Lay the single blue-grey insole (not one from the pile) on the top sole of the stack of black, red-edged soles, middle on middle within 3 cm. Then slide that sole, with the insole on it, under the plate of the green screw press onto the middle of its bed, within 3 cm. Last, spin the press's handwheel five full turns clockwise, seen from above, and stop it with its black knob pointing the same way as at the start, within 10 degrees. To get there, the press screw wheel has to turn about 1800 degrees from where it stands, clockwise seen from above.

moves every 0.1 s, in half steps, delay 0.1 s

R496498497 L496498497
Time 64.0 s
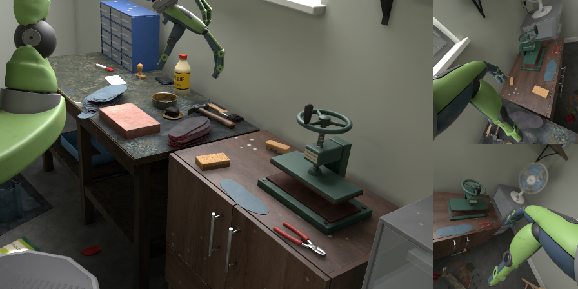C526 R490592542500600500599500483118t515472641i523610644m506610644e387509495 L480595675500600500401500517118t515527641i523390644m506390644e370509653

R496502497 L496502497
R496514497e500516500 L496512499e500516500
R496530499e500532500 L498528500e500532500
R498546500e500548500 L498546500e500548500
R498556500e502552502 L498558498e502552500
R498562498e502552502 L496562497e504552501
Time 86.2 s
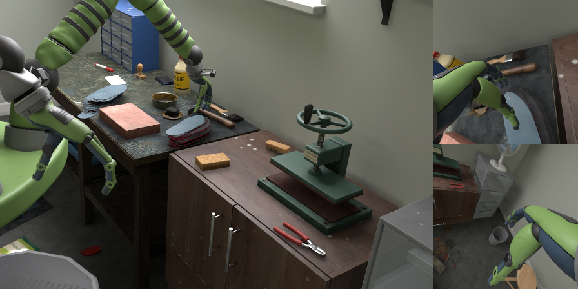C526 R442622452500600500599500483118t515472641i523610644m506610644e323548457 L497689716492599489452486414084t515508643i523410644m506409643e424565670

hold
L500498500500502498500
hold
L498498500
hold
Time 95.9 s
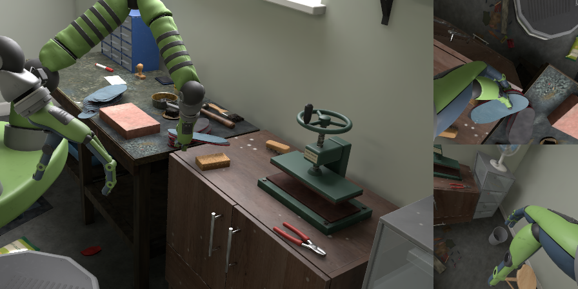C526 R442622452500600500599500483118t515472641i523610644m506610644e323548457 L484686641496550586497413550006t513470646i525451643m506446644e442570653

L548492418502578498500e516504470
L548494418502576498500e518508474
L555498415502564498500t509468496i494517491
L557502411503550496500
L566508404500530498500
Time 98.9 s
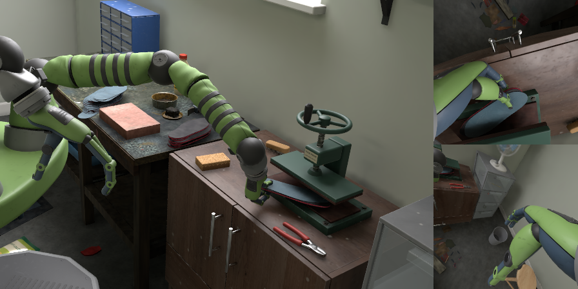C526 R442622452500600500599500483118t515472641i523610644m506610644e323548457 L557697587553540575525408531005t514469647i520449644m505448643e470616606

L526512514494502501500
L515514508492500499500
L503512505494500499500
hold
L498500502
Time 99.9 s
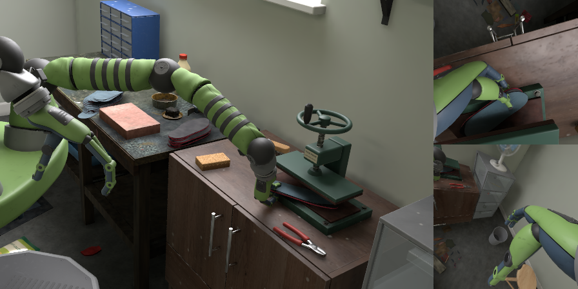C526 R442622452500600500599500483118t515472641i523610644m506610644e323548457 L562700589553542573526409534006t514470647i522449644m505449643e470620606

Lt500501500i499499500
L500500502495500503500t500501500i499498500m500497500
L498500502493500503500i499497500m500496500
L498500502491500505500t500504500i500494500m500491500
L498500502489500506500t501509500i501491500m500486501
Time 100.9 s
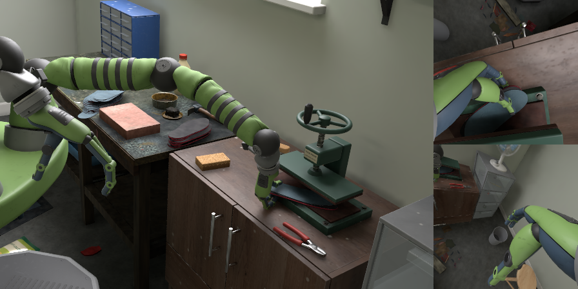C526 R442622452500600500599500483118t515472641i523610644m506610644e323548457 L562701589549556566533417546031t515482647i522438644m506433644e471620611

L496498497493500505500
L494498497
L491498491m500501500
L486498484
L480498473
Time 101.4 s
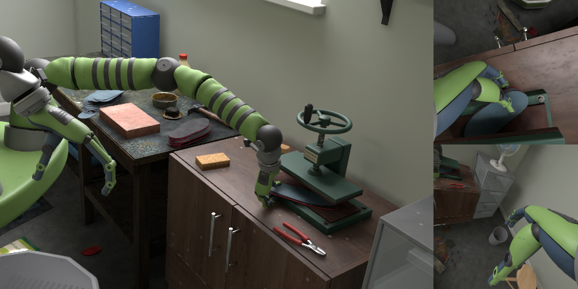C526 R442622452500600500599500483118t515472641i523610644m506610644e323548457 L561701587547560564535420549030t515481647i523437644m506437644e471620611

L472498468
L471498463
L472496468
L479498475
L484498482
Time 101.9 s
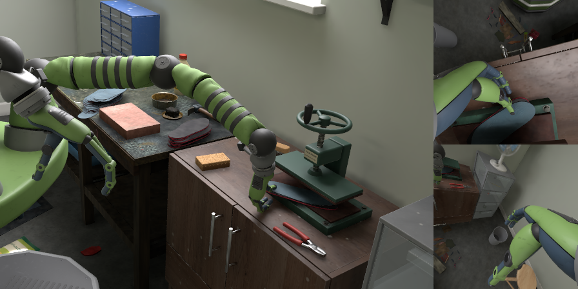C526 R442622452500600500599500483118t515472641i523610644m506610644e323548457 L556701580547560564535420548029t515481647i523437644m506437644e470617609

L490498488
L495498495
hold
hold
hold
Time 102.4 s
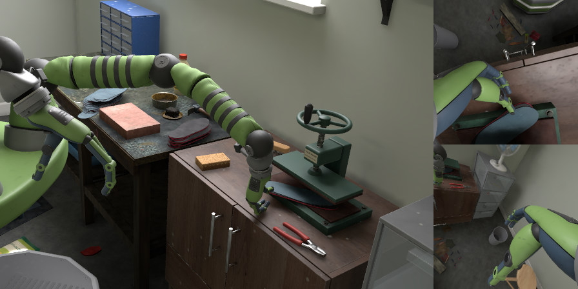C526 R442622452500600500599500483118t515472641i523610644m506610644e323548457 L554701578547560564535420549029t515481647i523437644m506437644e470617608

L492498489510508503500t500499500i500503500m500503500
L485496478521518505500t500497500i500504500m500504500e497514463
L486494472537534509500
L493492479547544513500t500497500
L498492484553550514500t500497500i500503499m500502499
L500490484557550514500t500500499i500501500m500500499
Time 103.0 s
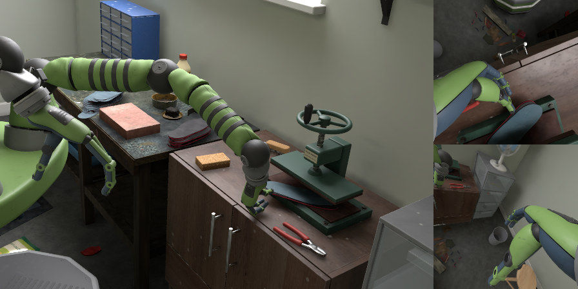C526 R442622452500600500599500483118t515472641i523610644m506610644e323548457 L553700574556551566546415526023t515479647i523441644m506441644e470619600

L500490486557550514500t500499500i500501500m500501500
L498490486557550514500i500499501m500499501
L499492490557552514500t500499500i500499500
L501492492557552514500
L505498493557550514500
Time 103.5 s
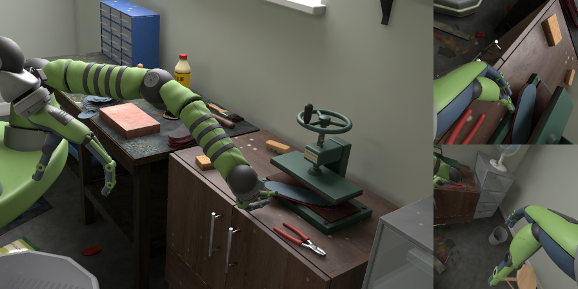C526 R442622452500600500599500483118t515472641i523610644m506610644e323548457 L554697570576531557555423468021t515477647i523442644m506441644e466622587

L509500495555550514500e495506481
L512504498555550514500
L516504500555550514500
L518504499557552514500
L518504501557550514500
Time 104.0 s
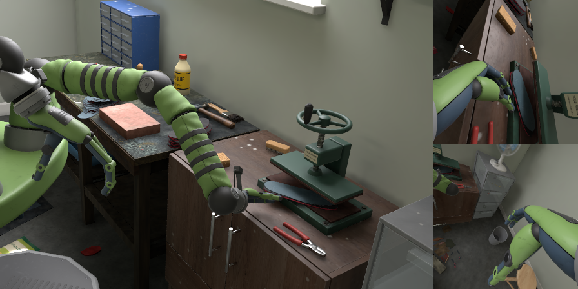C526 R442622452500600500599500483118t515472641i523610644m506610644e323548457 L558697567593520531537457418021t515477647i523441644m506441644e465622582

L520502503551546513500
L519502507543540512500
L522502515527526508500
L523500523514514504500e507500519
L524498530504504501500
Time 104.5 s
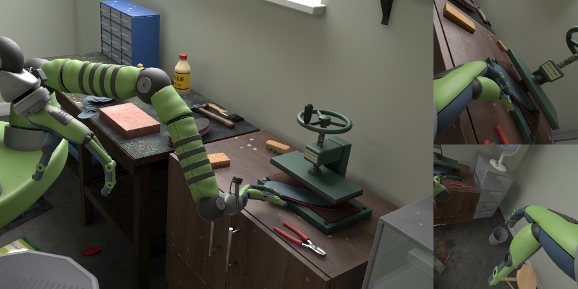C526 R442622452500600500599500483118t515472641i523610644m506610644e323548457 L563698567597523509512489401021t515477647i523441644m506441644e464619581

L523498534
L523498534
L523498534
L525498536
L525498536
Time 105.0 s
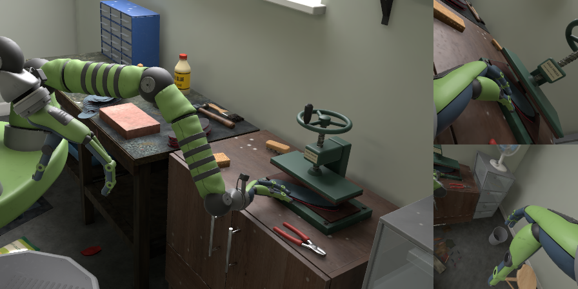C526 R442622452500600500599500483118t515472641i523610644m506610644e323548457 L569698574597523508510491401021t515477647i523441644m506441644e466620586

L525498536
L523498534m500500499
L523498534
L524498532
L515498522
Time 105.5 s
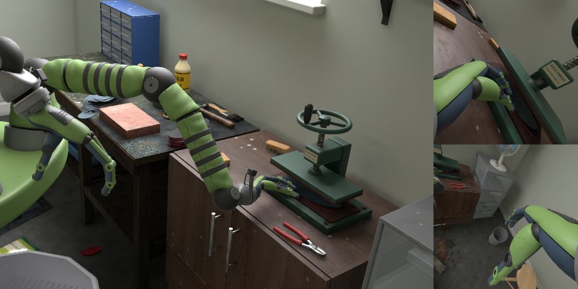C526 R442622452500600500599500483118t515472641i523610644m506610644e323548457 L574698581597523508510491401021t515477647i523441644m506442643e467621589

L506498511m500499501
hold
hold
hold
L474492482500502500500t500497500i500503500m500503500e498486498
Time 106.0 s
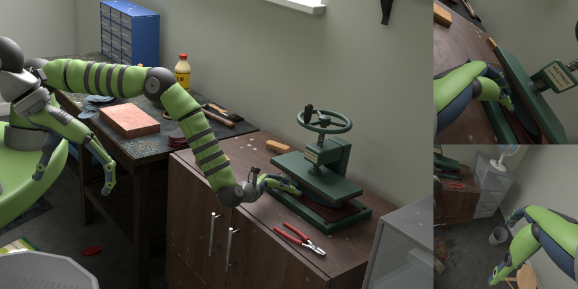C526 R442622452500600500599500483118t515472641i523610644m506610644e323548457 L576698584597523508510491401021t515477647i523441644m506441644e468622591

L453482463500506500500t500495500i500505500m500505500e493464493
L447462448502518498500i500505500m500505500e489438494
L459440448503528496500t500496500i499502499m500501499
L483414451505544495500t501490500i499506498m500503499
L497394449505556493500t500499500i500501500m500501500
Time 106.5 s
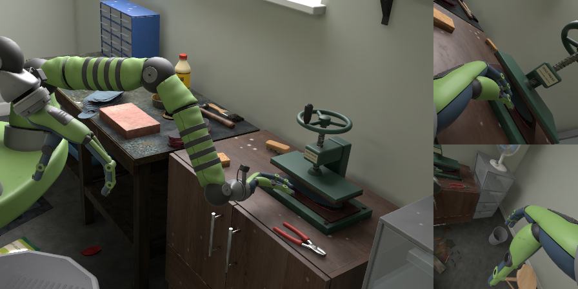C526 R442622452500600500599500483118t515472641i523610644m506610644e323548457 L569693575598522499501492400011t515472647i523446644m506446644e466612590

L509380453507562493500t500495500i500504500m500503500e473388545
L512372455507562493500t499504499i501497501m500500501e470394554
L513366464505552495500e467402558
L510364473505542497500t500504500m500499500e462408551
L507358483503526496500e458412542
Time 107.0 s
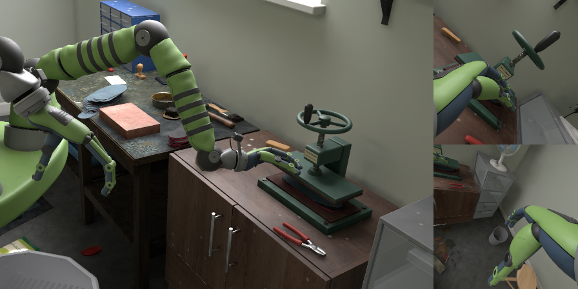C526 R442622452500600500599500483118t515472641i523610644m506610644e323548457 L570663561588518456455498411008t515470646i523447644m506447644e458584601

L503356492502514498500e452416536
L500354498500506498500
L500356500
L505366507
L516384514
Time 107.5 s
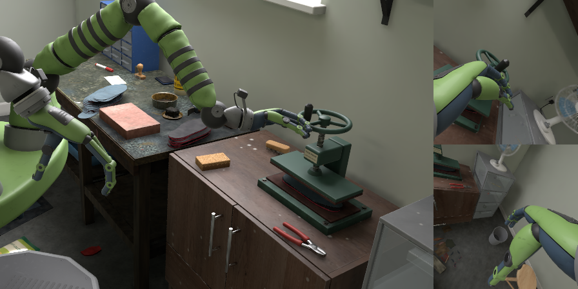C526 R442622452500600500599500483118t515472641i523610644m506610644e323548457 L571632559584517448447500415010t515472646i523446644m506447644e446566607

L531414525
L545442537
L560468547
L566486550
L547496537
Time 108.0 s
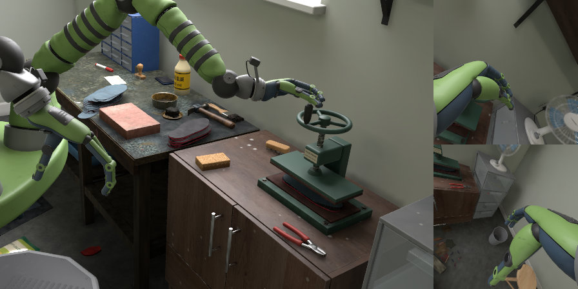C526 R442622452500600500599500483118t515472641i523610644m506610644e323548457 L580616566584518448447500415010t515472646i523446644m506447644e446565610

hold
hold
L498498502
hold
hold
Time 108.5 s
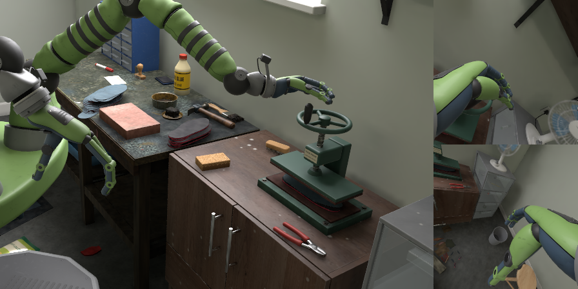C526 R442622452500600500599500483118t515472641i523610644m506610644e323548457 L585616569584517448447500415010t515472646i523446644m506447644e447567611

hold
L498516500e509510505
L496534497
L498548500
L498544500
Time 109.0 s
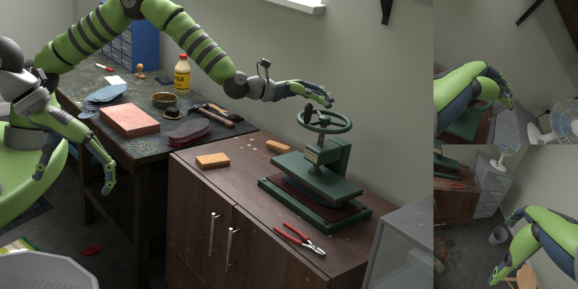C526 R442622452500600500599500483118t515472641i523610644m506610644e323548457 L585620569584517448447500415010t515472646i523446644m506447644e448568611

L498540502
L498536502
L498536502
L498534502
L498522502
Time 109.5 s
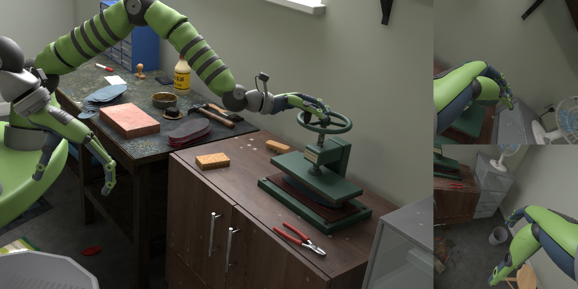C526 R442622452500600500599500483118t515472641i523610644m506610644e323548457 L585629569584517448447500415010t515472646i523446644m506447644e451572610

hold
hold
hold
L477498517
L461498533
L458498542
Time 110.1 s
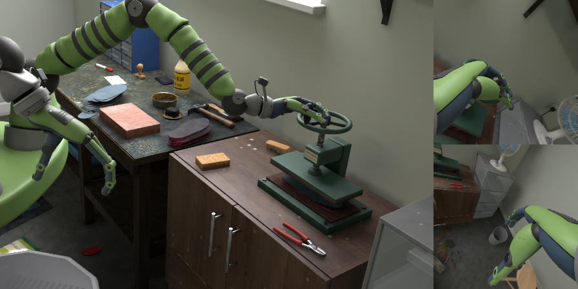C526 R442622452500600500599500483118t515472641i523610644m506610644e323548457 L583632570584517448447500415010t515472646i523446644m506447644e451571612

L472498540
L490500543
L498500554
L514500571t500496499e502504541
L532500585t500493499
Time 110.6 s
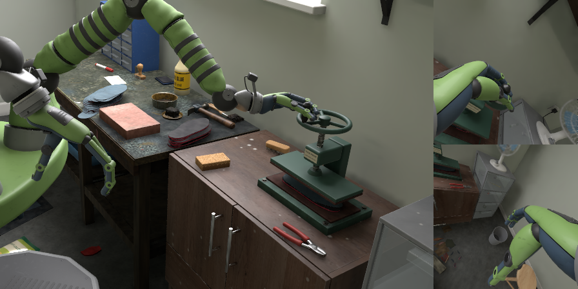C526 R442622452500600500599500483118t515472641i523610644m506610644e323548457 L578632577583517448447500415015t515477647i523446644m506447644e449568616

L566502592t500489499
R499498504 L586502579t500493499
L603500559
R496498499 L617498545
L622498522t500501500
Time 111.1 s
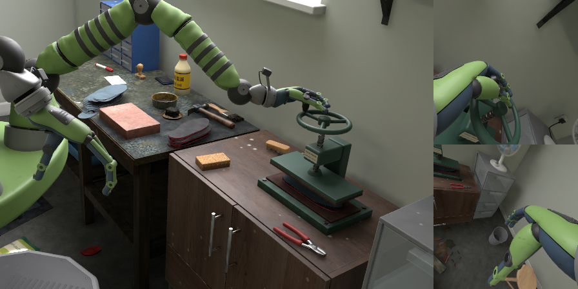C526 R442622452500600500599500483118t515472641i523610644m506610644e323548457 L594632595584517448447500415006t515467646i523446644m506447644e456579622

L621500501t500502500
L604500477t500503500
R498498502 L587500458t500503500
L561498438e532612430
L540498417e523604437
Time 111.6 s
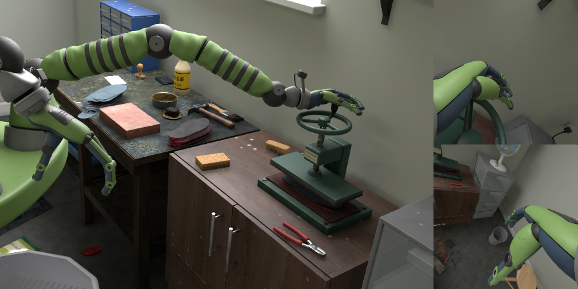C526 R442622452500600500599500483118t515472641i523610644m506610644e323548457 L618633592584518449448500415009t515471646i523446644m506447644e467603609

L512498401t500501500
L483500394
L451498402
L424502410i499502500
R498498502 L401502431e455384477
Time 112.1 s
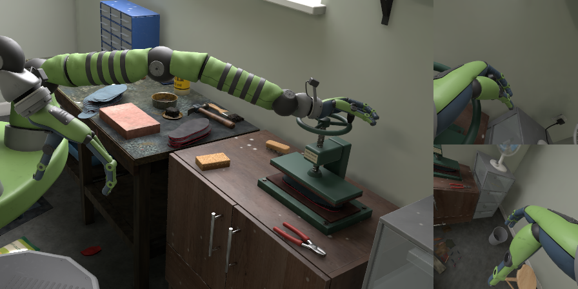C526 R442622452500600500599500483118t515472641i523610644m506610644e323548457 L619633574583518447447500415010t515471646i524445644m506447644e467608600

L386500451e450380495
L376498476e448384513
L375498496
R498498502 L384498522
L397500544
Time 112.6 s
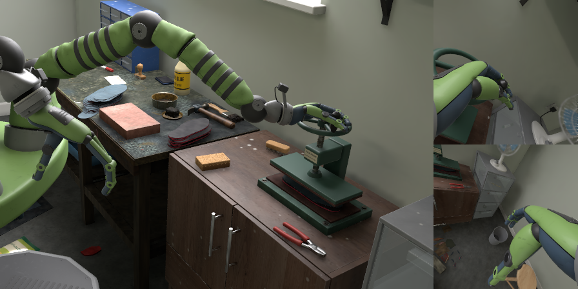C526 R442622452500600500599500483118t515472641i523610644m506610644e323548457 L595633564584517448447500415010t515471646i523446644m506447644e456582599

L418502565i500502499
L440502578
L473500589e490476569
L504500598t500498500e504496571
L542500601t500496500
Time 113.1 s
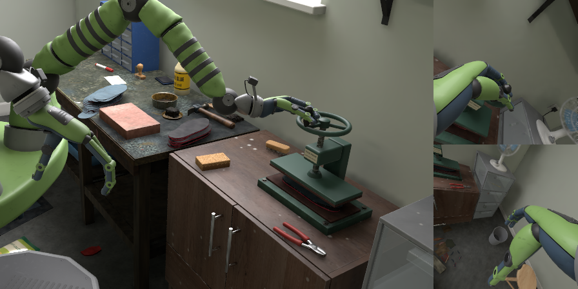C526 R442622452500600500599500483118t515472641i523610644m506610644e323548457 L578634576583517448447500415014t515476646i523447643m506447644e448568609

L576502606t501484500i499504499m500502499
L612504605t502465499i498509496m500505497
L643504603t504447498i497515493m500509496
L639508548t503463495i498513493
R495498495 L627498514t500509500i501493503m500495503
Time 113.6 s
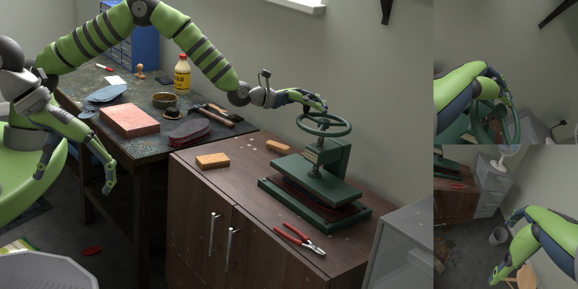C526 R443622453500600500599500484118t515472641i523610644m506610644e324548457 L596635597584517449448500415000t514462646i522453641m506452641e457580618

R490498497 L615496490t501513500i501492503
R492498497 L602498468t501515500i501493503
L580500453t501509500i500498501
L555500439t500504499e530606444
L536498432e520592456
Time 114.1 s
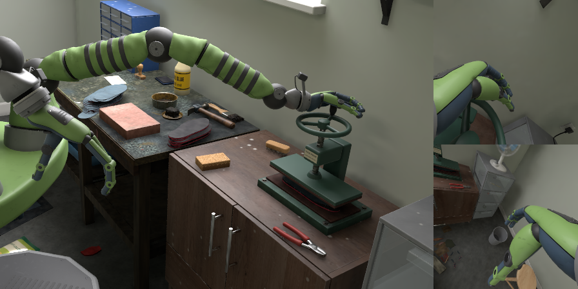C526 R442622452500600500599500483118t515472641i523610644m506610644e323548457 L619635592584518448448500415015t516476647i523446644m506447644e467605606

R497498504 L513498421t500500499e509562455
L493498410t499498500
L463498404t499498500
L436502408
L410502424
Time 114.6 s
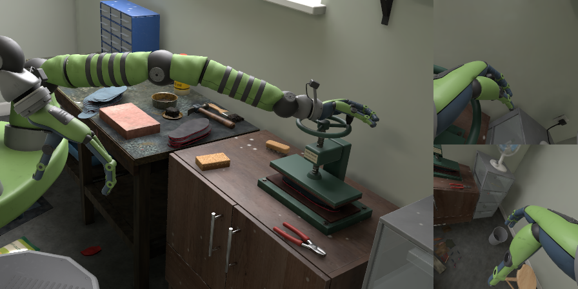C526 R442622452500600500599500483118t515472641i523610644m506610644e323548457 L619635574583518447446500416012t515473646i523446644m506447644e466606595

L393500442t500499500e445380474
R498498502 L382498467i500502499
L375500486
L379498511
L388500532
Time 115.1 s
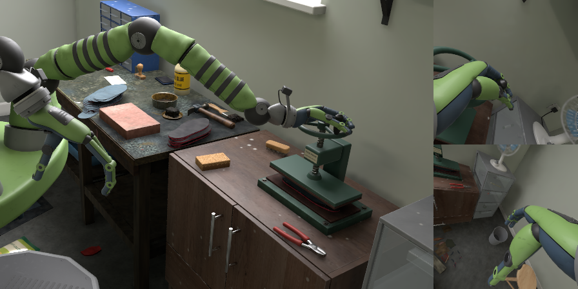C526 R442622452500600500599500483118t515472641i523610644m506610644e323548457 L598635564584517448447500415010t515472646i523446644m506447644e456585592

L409500556
L429502571e475446563
L459502585e489466573
L488502595
L524502598t500496500
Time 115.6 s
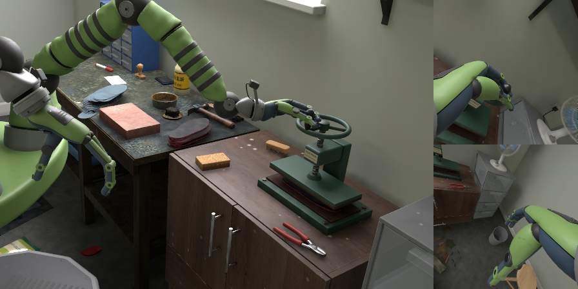C526 R442622452500600500599500483118t515472641i523610644m506610644e323548457 L578636576583517448447500415015t515477647i523447643m506447644e448568605

R500498502 L558502603t500491500i500499501
R503498505 L596502607t500482500
L630504610t502470500i500499500
L643506575t503472499
L630504527t501495500
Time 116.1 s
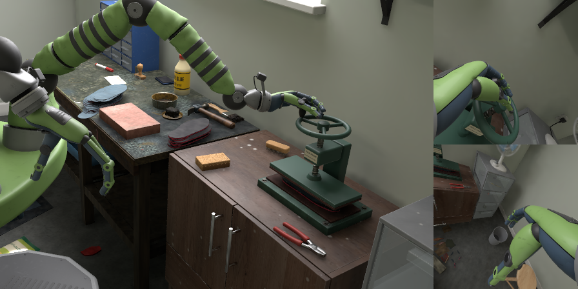C526 R443622453500600500599500484118t515472641i523610644m506610644e324548457 L593636596584517449448500415007t515469646i523446644m506447644e456578612

L617496499t500503500
R492498499 L610496481t500507500
R498498502 L586498466t500505500
L561500458t500503500
L541500455t500502500
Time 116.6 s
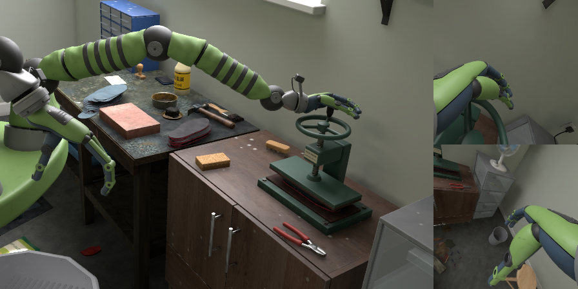C526 R442622452500600500599500483118t515472641i523610644m506610644e323548457 L615636594584518448447500415010t515471646i523446644m506447644e465599606

L529500452e515580466
L516500434e507564463
L498500413e500538460
L474498403t500499500
L453498408
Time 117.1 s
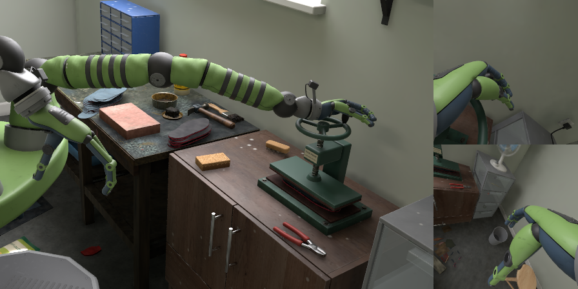C526 R442622452500600500599500483118t515472641i523610644m506610644e323548457 L622637582583518448447500415011t515472646i523446644m506447644e468613598

L426502423i500502500
L406500436
L387498455e442376469
R498498502 L377498472e441378489
L375498498
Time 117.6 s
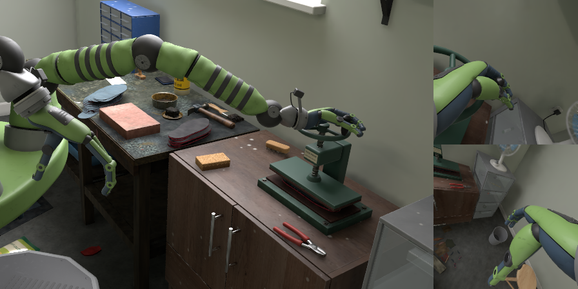C526 R442622452500600500599500483118t515472641i523610644m506610644e323548457 L607637565583517448447500415010t515472646i523446644m506447644e459595586

L380500519
L397500544
L416502563i499502499
L444502579
L471502589
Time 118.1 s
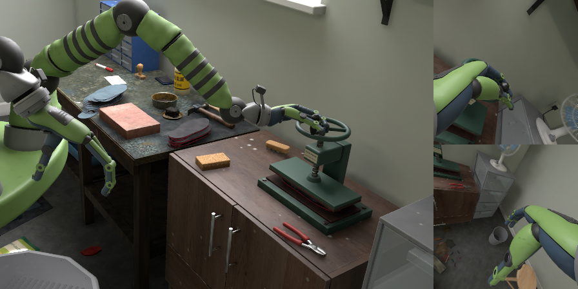C526 R442622452500600500599500483118t515472641i523610644m506610644e323548457 L580637571584517448447500415011t515473646i523446644m506447644e447571593

L491500577
L502500555t499494500
R499498504 Lt500488500i501499501
R501498504 L513502524t500485500
Lt501485499
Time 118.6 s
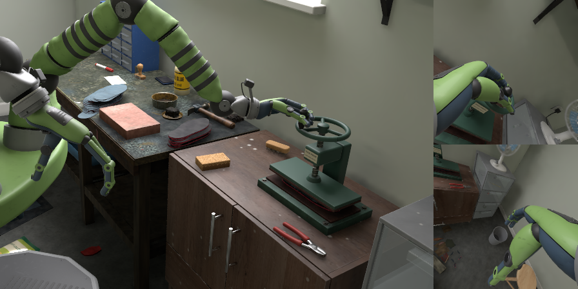C526 R442622452500600500599500483118t515472641i523610644m506610644e323548457 L577638581584517448447500415018t514480647i523448643m506447644e446569598

R498498502 L503498505
L502496500
R496498501 L517496525
L541498554t501500500
L570500577t501500500
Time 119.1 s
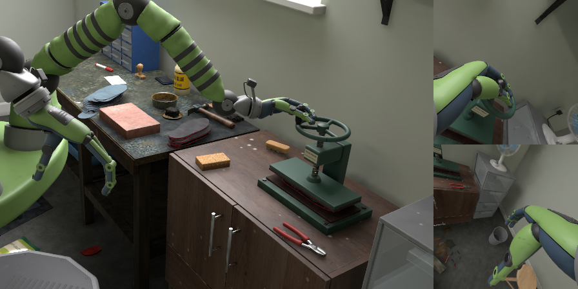C526 R442622452500600500599500483118t515472641i523610644m506610644e323548457 L579638584584517448447500415005t515466646i523447644m506447644e449570600

R500498502 L592502574t500501500
L611500556t500502500
L622500538t500503500
R498498502 L621500513t500503500
L616500494t500503500
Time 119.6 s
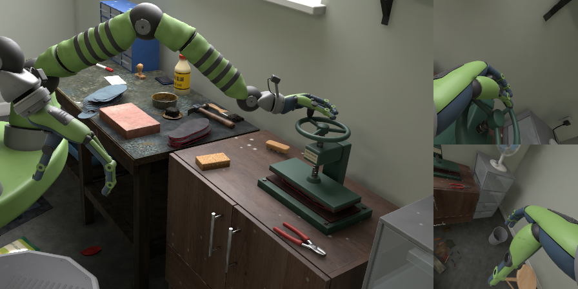C526 R442622452500600500599500483118t515472641i523610644m506610644e323548457 L602638596584517448447500415007t515469646i523447644m506447644e461588605

L593500473
L566500463t500502500
L548500458
L533500452t499501500
R498498502 L519500440
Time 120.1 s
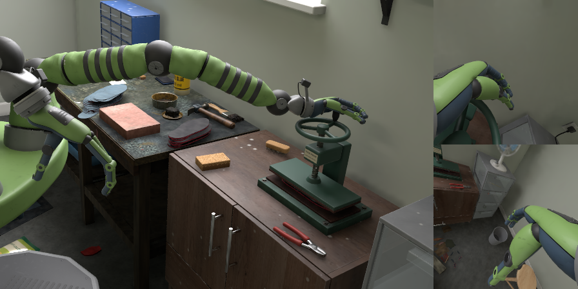C526 R442622452500600500599500483118t515472641i523610644m506610644e323548457 L620638591584518449448500415010t515472646i523447644m506447644e468611597

L505500434e501552462
L498498433
L483498437t500499500
L467500433
L451502434i499501499
